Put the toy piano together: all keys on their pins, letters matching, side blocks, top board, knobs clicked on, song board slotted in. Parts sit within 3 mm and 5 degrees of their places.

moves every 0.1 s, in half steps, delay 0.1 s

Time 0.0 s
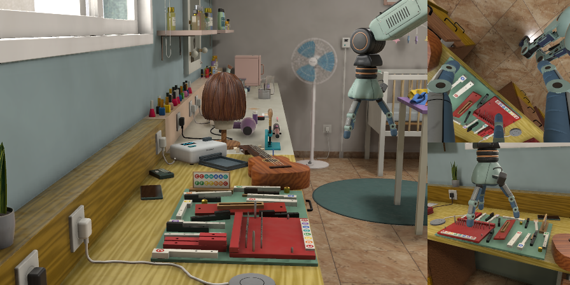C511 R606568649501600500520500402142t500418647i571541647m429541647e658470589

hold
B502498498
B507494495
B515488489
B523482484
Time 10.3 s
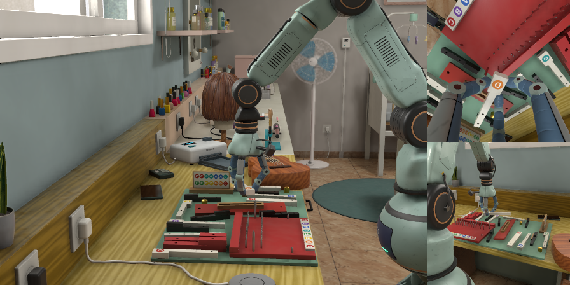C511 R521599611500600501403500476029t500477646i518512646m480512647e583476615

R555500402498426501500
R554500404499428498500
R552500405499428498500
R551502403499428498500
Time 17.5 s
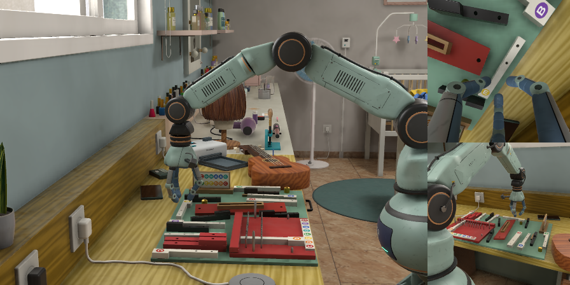C511 R476614646500600500401500511032t500476647i521512647m479512647e551511630

hold
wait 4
R499506498
R499514498
R500520500
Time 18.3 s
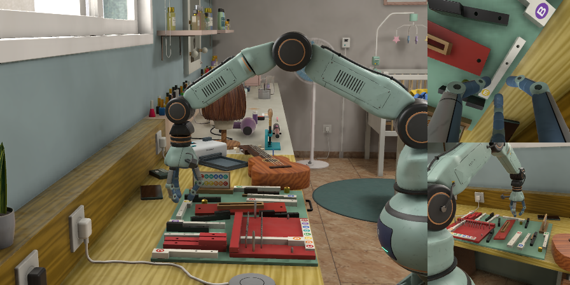C511 R476615646500600500401500511032t500476647i521512647m479512647e551511630

R500522500
R498522501
R498518501
R500512500
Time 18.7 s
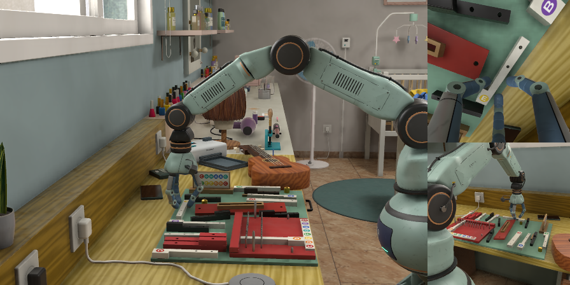C511 R476619646500600500401500511032t500476647i521512647m479512647e550513630

R502506499
hold
hold
R498500501
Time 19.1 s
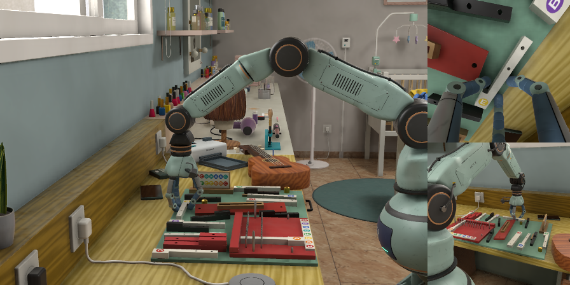C511 R476621646500600500401500511032t500476647i521512647m479512647e549514630

hold
Rt500507500i494497500m506497500
hold
hold
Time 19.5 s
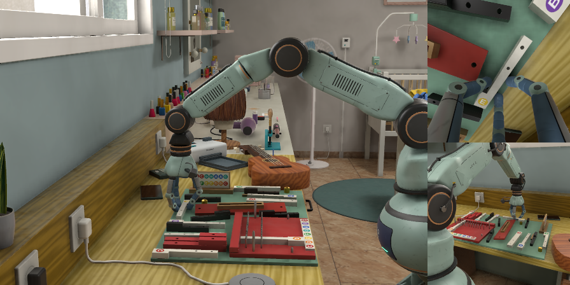C511 R476621646500600500401500511026t500479647i518511647m482511647e549514630

Rt500503500
Rt500504499i498498499m503498499
Rt500505499i497497500m504497499
Rt500505498i496496499m504495498
Rt500506498i496495499
Rt500506497i496494498m503494498
Rt500506496i497494497m502494497
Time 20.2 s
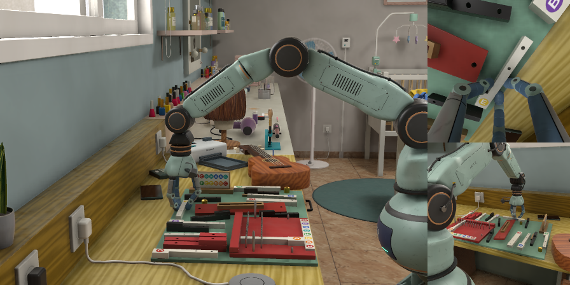C511 R476621646500600500401500511019t500482647i515509647m486509647e549514630

hold
hold
hold
R502482499
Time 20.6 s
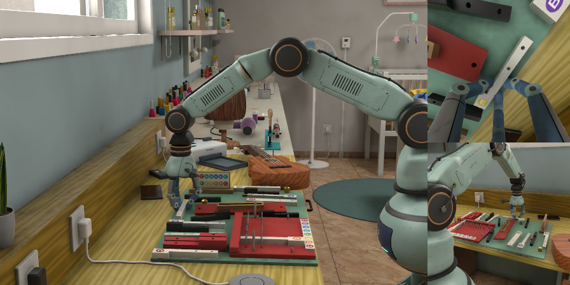C511 R476621646500600500401500511018t500481646i514508646m486508646e549514630

R506460495500504500500
R521430476500516500500
R540414455500528500500
R561428435499544498500
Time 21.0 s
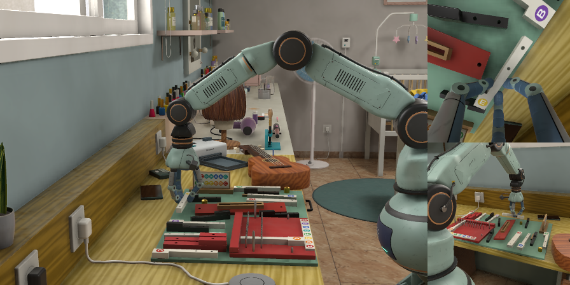C511 R478613644500600500401500516018t500481646i514508646m486508646e553508629

R577456417499556498500
R584482409499560498500
R587494407499564498500
R584500409499562498500
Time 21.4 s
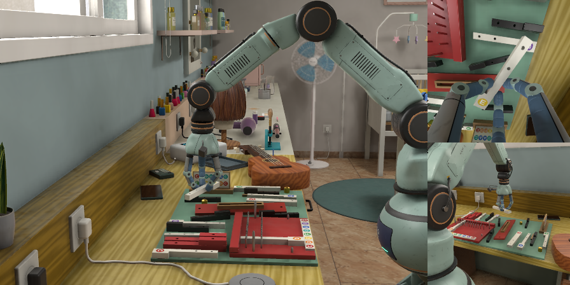C511 R493602627500600500415499552018t500481646i514508646m486508646e566490620

R585500408499562498500
R584500409499562498500
R585500408499564498500
R584500409499562498500
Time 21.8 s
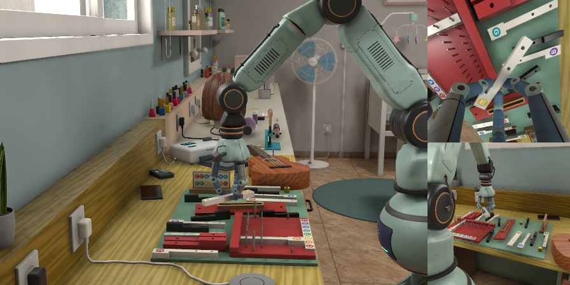C511 R512602607500600501448499586018t500481646i514508646m486508646e577481613

R584502409499562498500
R579512414499560498500
R570524426499552498500
R546530449499536498500
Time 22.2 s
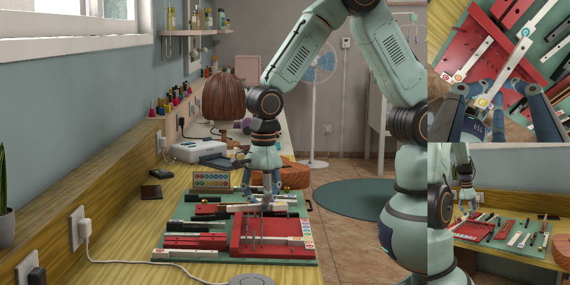C511 R531603588500600501492499600018t500481646i514508646m486508646e585475607

R523530475497520499500
R507518492497508499500
hold
R500500500
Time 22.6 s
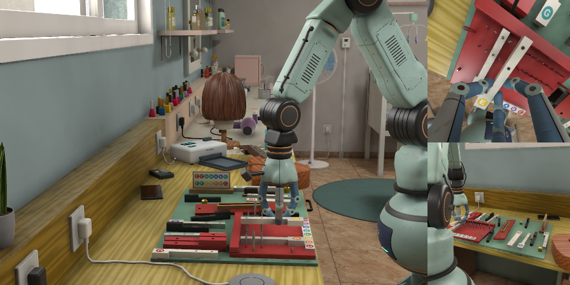C511 R537608580501600501510499600018t500481646i514508646m486508646e584476604

hold
hold
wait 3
R500506500
R501512502499498503500
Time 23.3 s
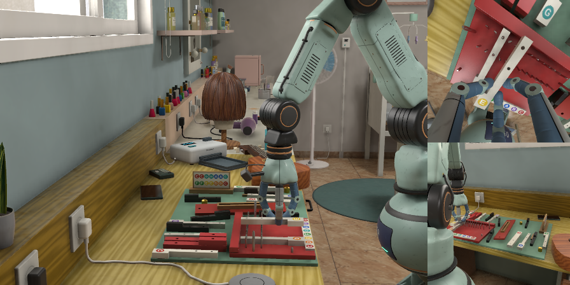C511 R537609580501600500510500600018t500481646i514508646m486508646e584476604

R501512502
R501510502498500501500
R500508500498500501500
R500508500
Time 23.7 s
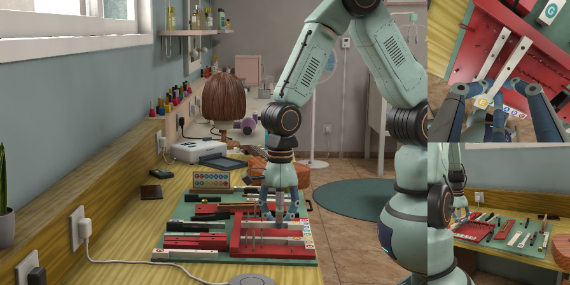C511 R538611581500600499509501600018t500481646i514508646m486508646e583477603

R500508500
R500508500
R500510500
R500512500
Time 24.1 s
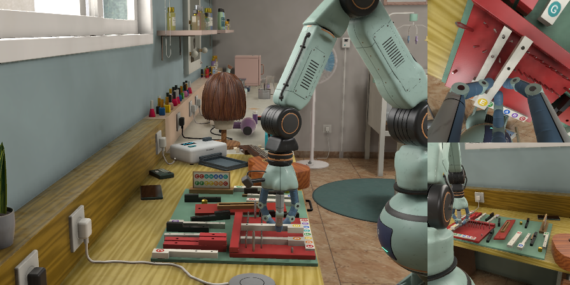C511 R538613581500600499509501600018t500481646i514508646m486508646e582478603

R500514500
R500512500
hold
R500502500
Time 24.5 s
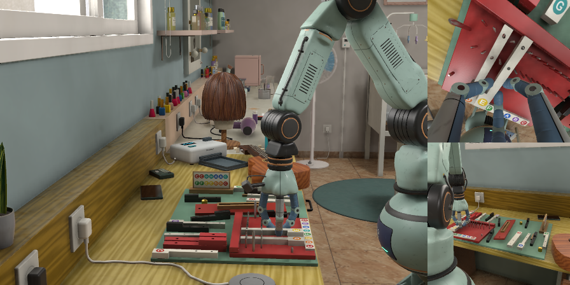C511 R538616581500600499509501600018t500481646i514508646m486508646e580479602

hold
hold
Rt500501500i501501500m500501501
Ri501500500
Rt500499500i501500500m499500500
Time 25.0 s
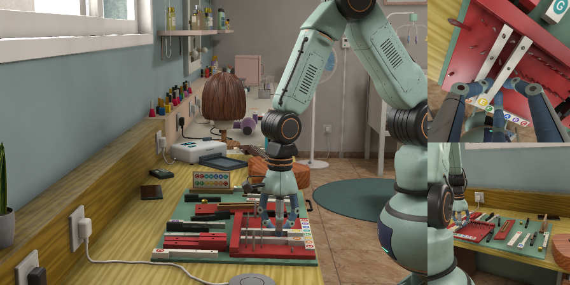C511 R538616581500600499509501600020t500481647i514509646m485509646e580479602

Rt500497500i502501500m497500499
Ri503501500
Ri502501500
Ri503501500m498501501
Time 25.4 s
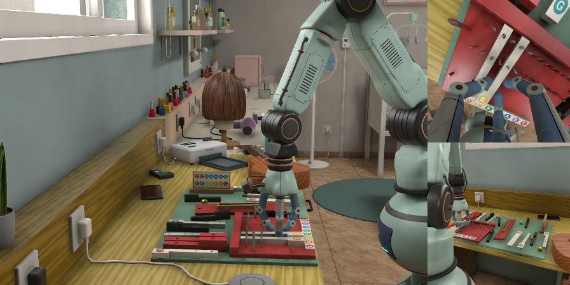C511 R538616581500600499509501600024t500478647i517510646m483509646e580479602

Rm498502501
Ri502501500
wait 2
R498486501t500494500i506503500m494504500
R496472500
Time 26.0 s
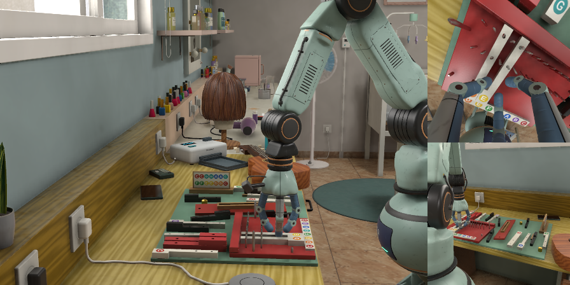C511 R538615581500600499509501600029t500477647i519511646m481511646e580479602

R479464495i504503500
R459462490m498501500
R431476484
R408494480
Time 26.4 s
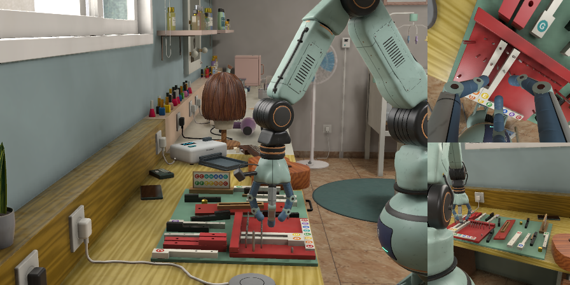C511 R531608579499600499509501600040t500472647i524514646m475514646e582478603

R395500476502500499500
R395500476
R403504478
R417508483
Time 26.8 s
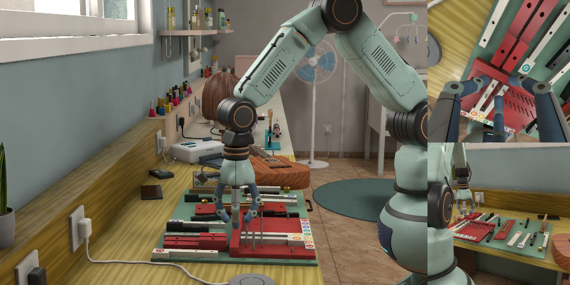C511 R509608574501600500509500600041t500472647i524514646m475514646e571486599

R444514488
R471518492
R490512498
hold
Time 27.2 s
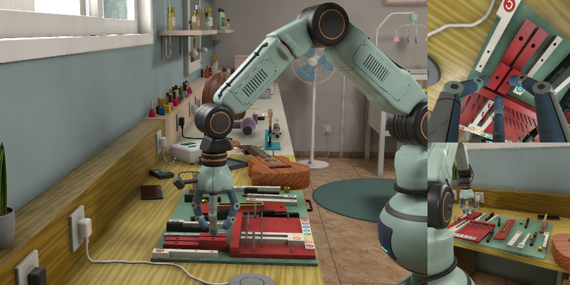C511 R498611571500600500509500600041t500472647i524514647m475514646e563495597

R500500500500502500500
R502500499
hold
hold
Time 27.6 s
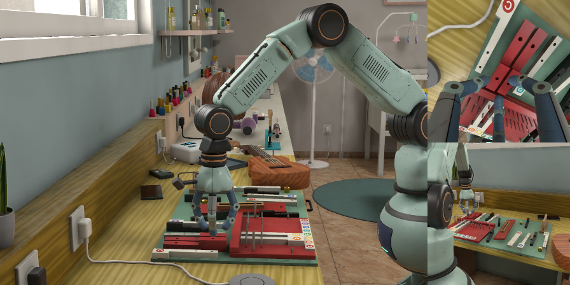C511 R498611571500600500510500600041t500472647i524514646m475514646e563495597

hold
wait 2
R498508501
R498514501
R500520500
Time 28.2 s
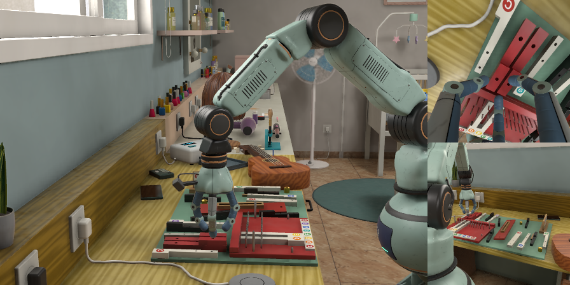C511 R498612572500600500510500600041t500472647i524514647m475514646e562496597

R500522500
R500520500
R500522500
R499524498i501500501
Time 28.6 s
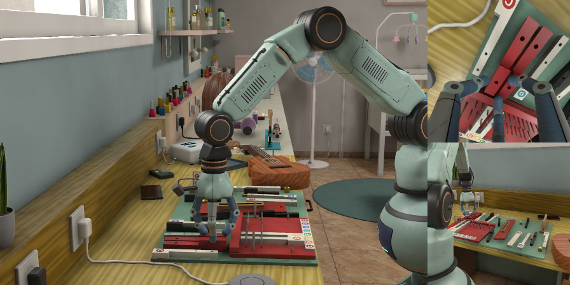C511 R498615572500600500510500600040t500472647i524514646m475514645e561497596

R499524498m501501502
hold
Ri502501502
hold
Ri502501503m502501503
hold
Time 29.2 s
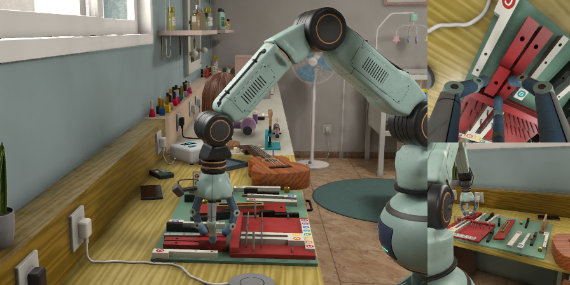C511 R498615572500600501510499600041t500472647i524514645m475514645e561498596

R504518498496498500500
R505510497
R504504498i502501502m501501502
R502498499
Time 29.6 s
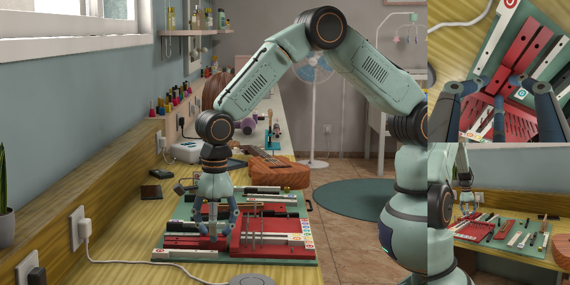C511 R499614571500600500509500600040t500472647i525515647m477514647e562497596

Rm499501501
R500500500
Rm498500500
Ri500499499m498500499
R500498500500498500500t500501500i499499499m499499499
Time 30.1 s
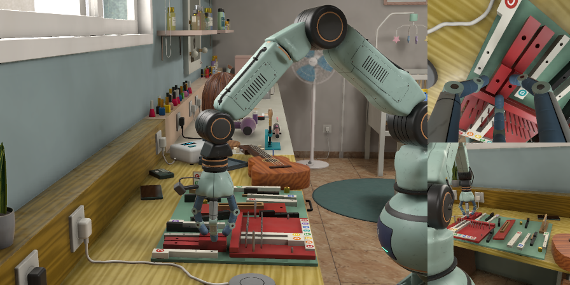C511 R499614571500600499509501600041t500472647i526515648m476515648e562496596

R497486499500490500500i498499499m500499499
R494476497500476500500
R488482495501456502500
R485494492501436502500
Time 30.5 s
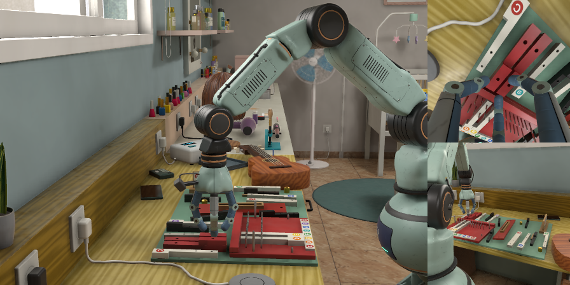C511 R498611571500600499496501600039t500473647i524514647m476514647e563495597

R482500491500426500500
R479500490500422500500
R479500490500422500500
R482500491501422502500
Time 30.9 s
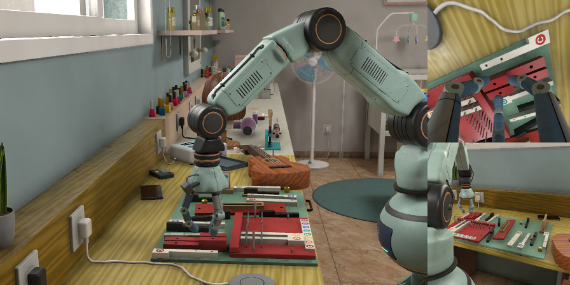C511 R494610569500600499443501582039t500473647i524514647m476514647e561498596

R480500492501422502500
R479500490500422500500
R481502490500422500500
R481500490501422502500
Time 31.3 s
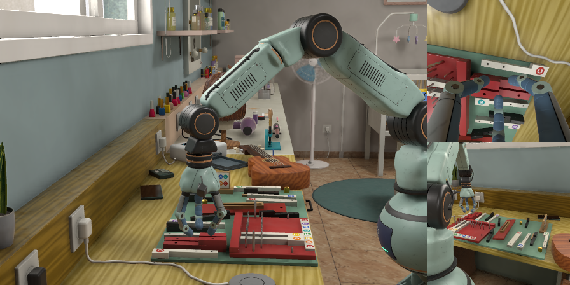C511 R489610567500600500407500536039t500473647i524514647m476514647e559501594

R482500491501422502500
R480500492500422500500
R479500490500422500500
R481500490500422500500
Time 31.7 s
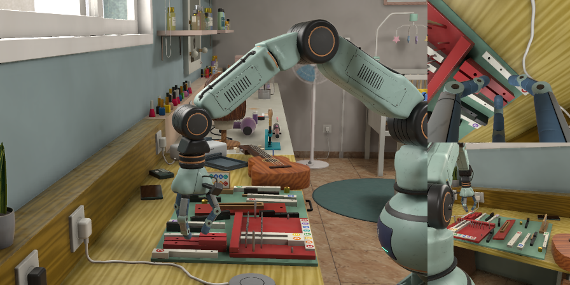C511 R485610565500600500402500478039t500473647i524514647m476514647e556504593

R481500490501422502500
R482500491501424502500
R480500492500422500500
R479500490500420500500
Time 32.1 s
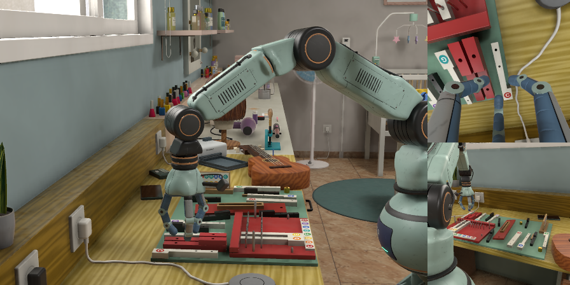C511 R481610563500600500431500427039t500473647i524514647m476514647e554508591

R481502490501422502500
R481500490501422502500
R482504491500426500500
R483508493500432500500
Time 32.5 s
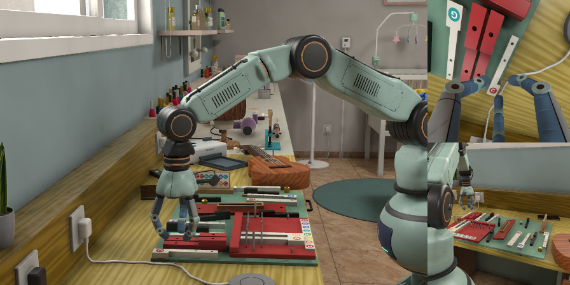C511 R477610561500600500483500401039t500473647i524514647m476514647e552513590

R488516495500452500500
R494520497501474502500
R497516499
R500506500500498500500
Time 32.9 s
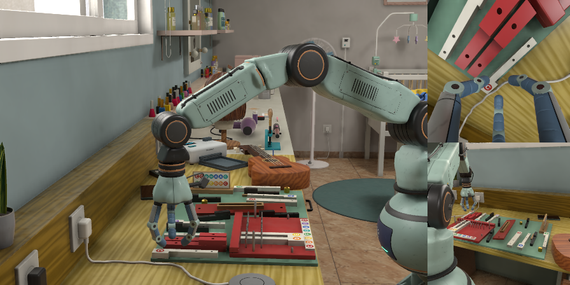C511 R475614560500600500514500401039t500473647i524514647m476514647e550518589

R500500500
hold
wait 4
R500506500
R500514500
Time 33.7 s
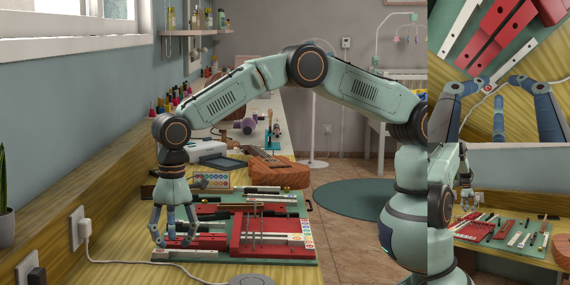C511 R475614560500600500514500401039t500473647i524514647m476514647e550518589

R501520502
R501524502
R500522500
R500518500498502501500
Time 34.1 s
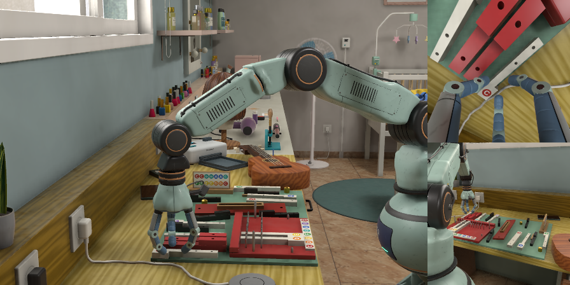C511 R475619560500600500514500401039t500473647i524514647m476514647e549520589

R500512500
R500508500500500500500
hold
hold
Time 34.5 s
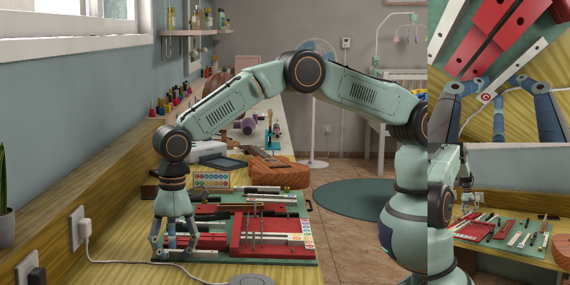C511 R475621560500600500514500401039t500473647i524514647m476514647e548521589

hold
Rt500504500i496497500m504498500
hold
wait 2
Rt500502500
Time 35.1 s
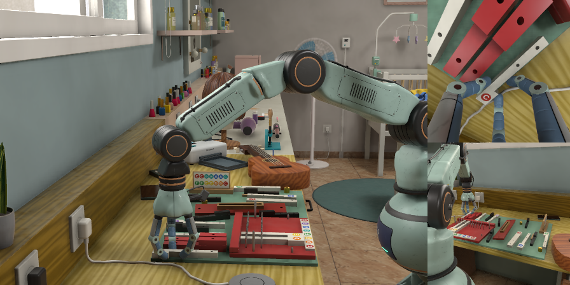C511 R475621560500600500514500401032t500476647i521512647m479512647e548521588

Rt500503499
Rt500503499
Rt500503498i499500499m502498499
Rm502497499
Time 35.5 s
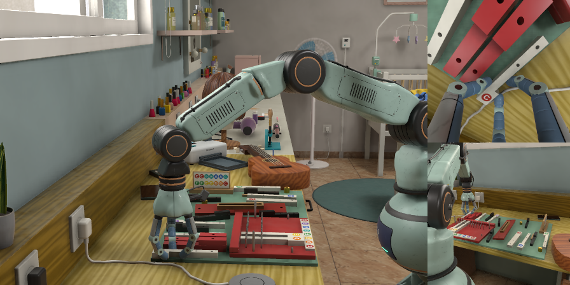C511 R475621560500600500514500401031t500477647i520512647m480513647e548521588

Ri498499498m503496498
Rt500502500m503495498
hold
R500496500t500501501i501499501
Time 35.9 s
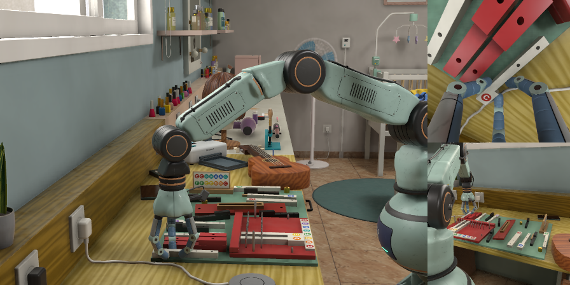C511 R475621560500600500514500401029t500477646i518511645m480511646e548521588

R500484500
R503466501500504500500
R514438502500516500500
R526418502500532500500
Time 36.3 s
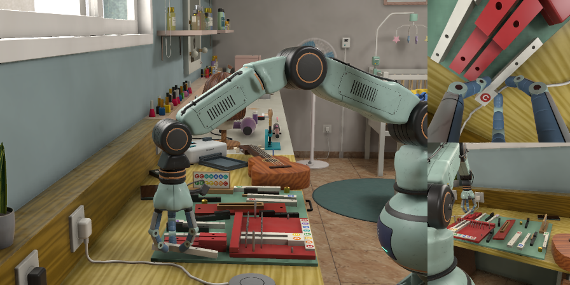C511 R475616560500600500511500401030t500476648i520511646m481510646e549519589

R538428503500552500500
R547454505499566498500
R552478505499572498500
R552492505501574497500
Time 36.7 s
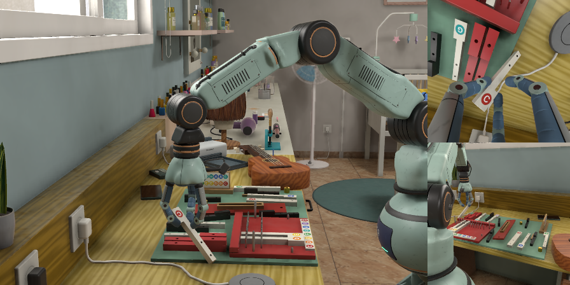C511 R484603561499600499470499405029t500476648i520511646m481510646e557505591

R552498505501576497500
R551500503499574498500
R554500504499574498500
R554500504500574500500
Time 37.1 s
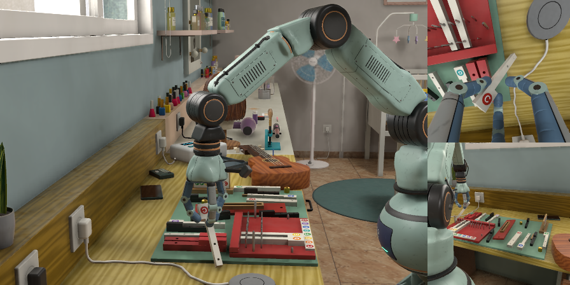C511 R495602562500600500424500435029t500476648i520510646m481510646e563496593

R552500505500576500500
R552500505499576498500
R552500505499574498500
R552500505501574497500
